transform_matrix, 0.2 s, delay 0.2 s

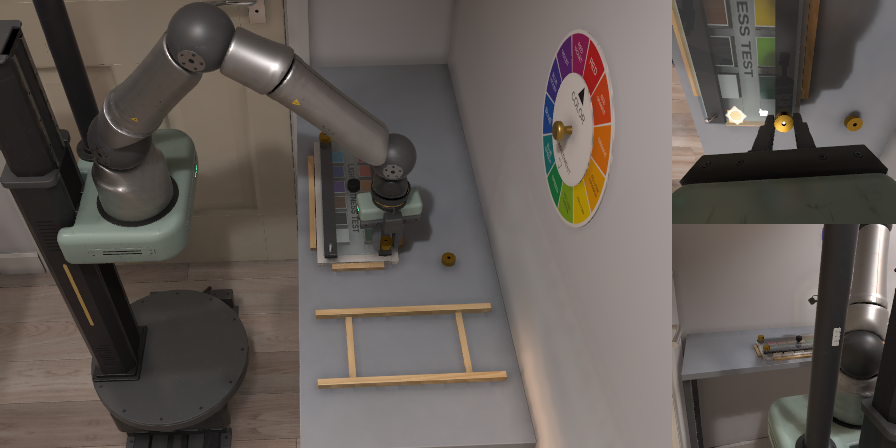R 534 -159 49, 0 1 -100, 99 12 0, 26. Base. Camera 406 -1027 1103, 3 66 -75, 100 -4 0
matrix: -0.118 0.993 -0.004 0.534 0.993 0.118 0.006 -0.159 0.006 -0.003 -1.000 0.049; gripper: 0.026
base: 0.000 0.000 0.000

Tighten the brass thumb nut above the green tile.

matrix: 0.703 0.712 0.000 0.535 0.712 -0.703 0.001 -0.159 0.001 -0.001 -1.000 0.049; gripper: 0.015
